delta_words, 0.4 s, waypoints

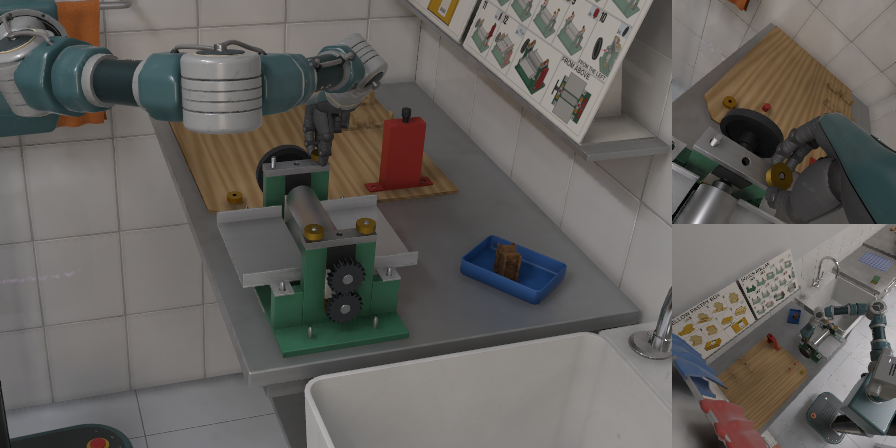R 12 710 1428, -1 100 -1, -30 0 95, 20, tips 15 27 124, 24 61 125, 5 63 125, -10 42 57, -22 42 51. Base. Camera 1739, 3 51 86, 100 -6 0

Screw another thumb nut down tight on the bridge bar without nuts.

R right 2 down 1 cw 36 close 14t502525491i497486495m500486495r500501499l500500500 B500500500
